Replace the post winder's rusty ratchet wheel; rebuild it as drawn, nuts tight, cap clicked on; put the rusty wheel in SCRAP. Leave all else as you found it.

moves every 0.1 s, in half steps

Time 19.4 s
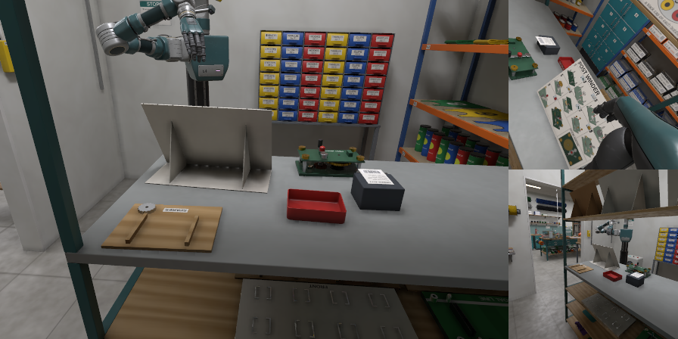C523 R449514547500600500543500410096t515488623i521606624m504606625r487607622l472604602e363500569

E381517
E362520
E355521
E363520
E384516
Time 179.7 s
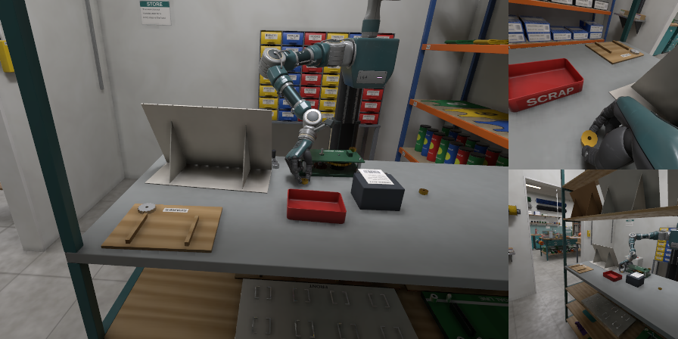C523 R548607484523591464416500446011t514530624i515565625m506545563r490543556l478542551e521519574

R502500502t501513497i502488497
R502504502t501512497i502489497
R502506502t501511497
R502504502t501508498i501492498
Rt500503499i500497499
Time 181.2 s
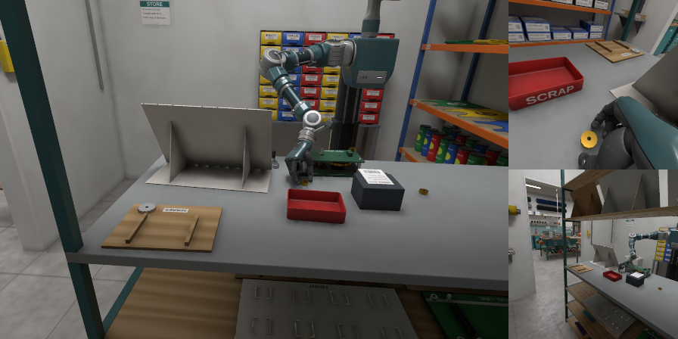C523 R548609484523591464416500446026t515519624i515575625m506544572r490540562l479540555e521520574

hold
Rl500500502
Rr500501501
Rr500501501l500500502
Rr500501501
hold
R500490506r500500501l501500501
R498478510
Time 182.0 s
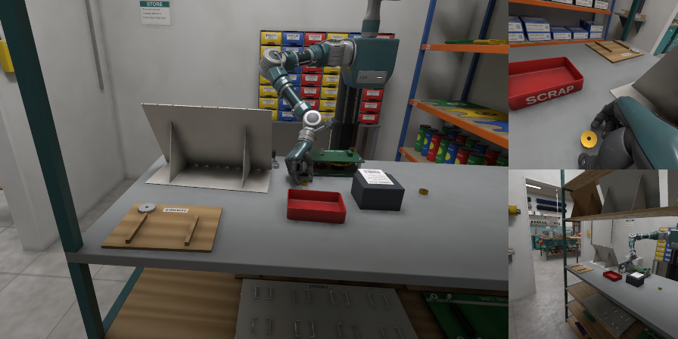C523 R548608484523591464416500446026t515518624i515575625m506543574r490540566l478539559e521519574

R493462516
R491452518502500502500
R493446514510500506500
R500444506517500513500
R504442498525500517500
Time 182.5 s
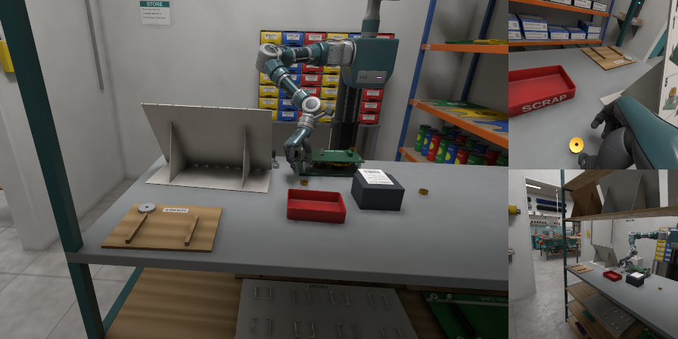C523 R546596488518594470416499446026t515518624i515575625m506543574r490540566l479539559e518514578

R506440496531500520500
R506438496533500520500
R506442498531500520500
R504452498525500515500e524468467
R504466500517500511500
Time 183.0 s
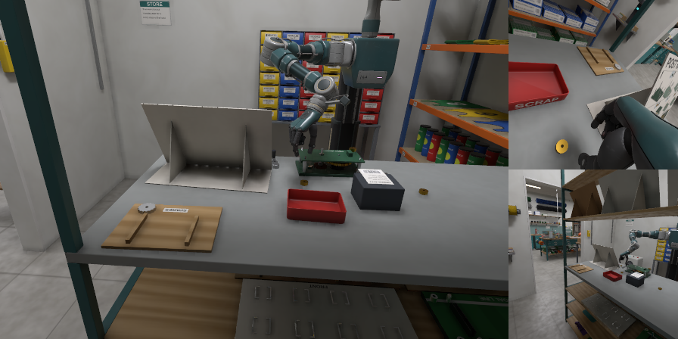C523 R546582487503600496416500446026t515518624i515575625m506543574r490540566l479539559e523506570

R502482500510500506500
hold
R502498502
hold
hold
Rt500497500i501504501m500500504
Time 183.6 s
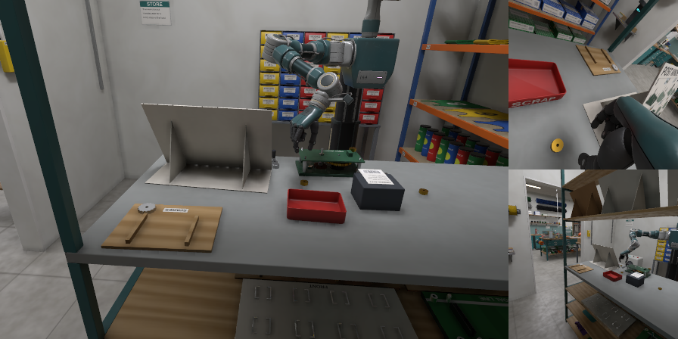C523 R546580487500600500416500446026t515518624i515576625m506543574r490540566l479539559e524505568

Rt500488502i501514502m499503521
Rt500477500i505524500m498523542
Rt500474498i506523498m500555545
Rt501481497i507516497m501554529
Rm502541509
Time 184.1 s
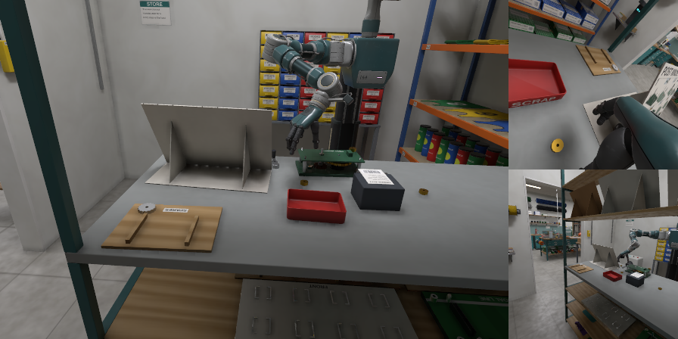C523 R546580487500600500416500446095t515489623i522604625m506595626r490540566l479539559e524505568

hold
Rt500499500
hold
hold
R512498509500512500500t500505501i500491501m500496499
R523498517500524500500t500511501i500485501m500490499
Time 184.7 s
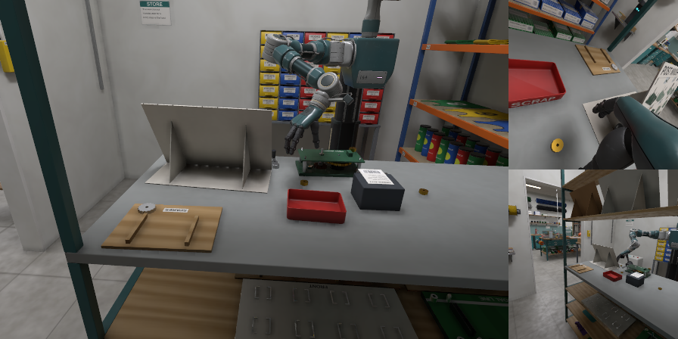C523 R547580488500600500414500448096t515488623i524603625m506605625r490540566l479539559e525505568

R543498530500546500500t500514502i500485501m500489500
R560500543500566500500t500512501i500488500m500487500
R577500556500586500500i500488500m500487500
R589500564500598500500i500488500m500488500
R593500569500604500500t500502498i500488500m500488500
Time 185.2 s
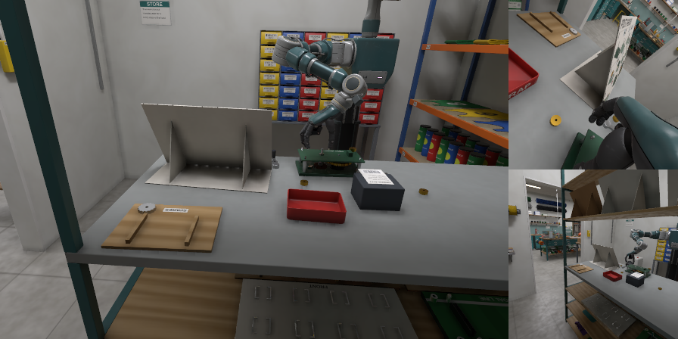C523 R562580499500600499400500508064t515504625i523581625m506585625r490540566l479539559e535507556

R593500571502606498500t500508499i500495500m500488500
R591500571502606498500t500510500i500495500m500493500
R591500571502606498500t500511500m500495500
R593500569502606498500t500511500m500497500
R593500569502606498500t500503500i500498500m500497500r500500499
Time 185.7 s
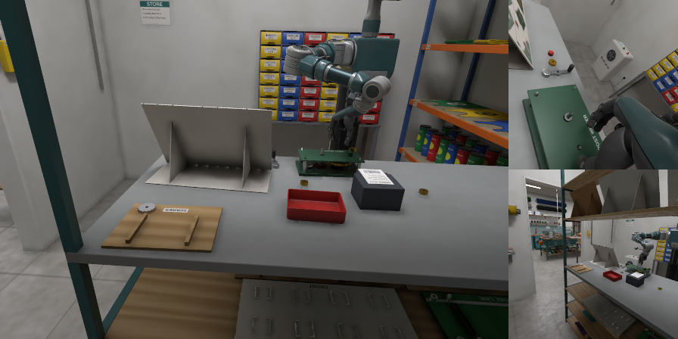C523 R586580517500600499448501586041t515517625i523572625m506573625r490540566l479539559e544515550

R591502568500608498500i500499500m500499500r500501500
R583504564500608498500t500503500r500501500e482444509
R556506545500608498500t500505500i500498500m500499500
R525506519500610498500t500503500i500501500m500500501r500499500e446464539
R506512508500610496500t500502500i500501500m500500501r500499500e433500559
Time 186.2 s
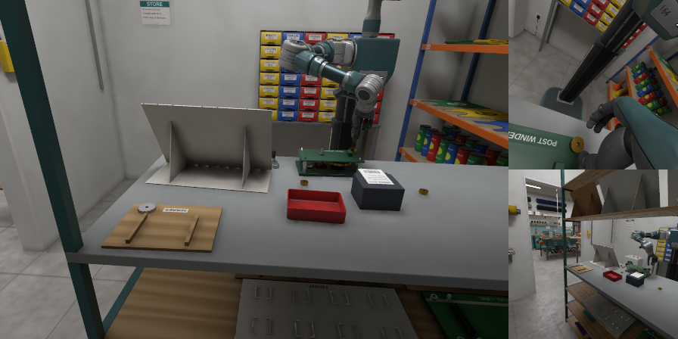C523 R602582530498600500540501592035t515521625i523570625m506571625r490541566l479539560e537510555

R500510500498610496500m500501500e431502567
R500512502498610496500e432504573
R502512502498608496500
R502510502498596498500
R502508500498582498500
